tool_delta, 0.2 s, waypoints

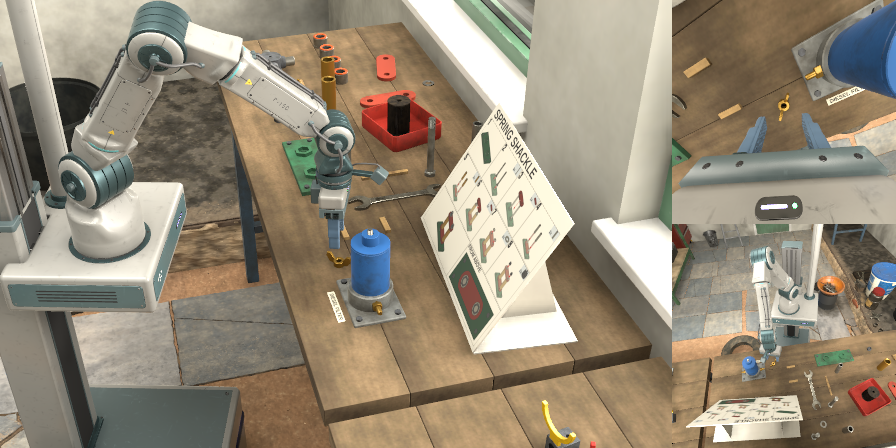R -24 1051 1452, 0 100 0, -13 0 -99, 51. Base. Camera 1129, -1 58 82, 100 2 0

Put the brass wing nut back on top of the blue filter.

R500501504500499500500 B500500500
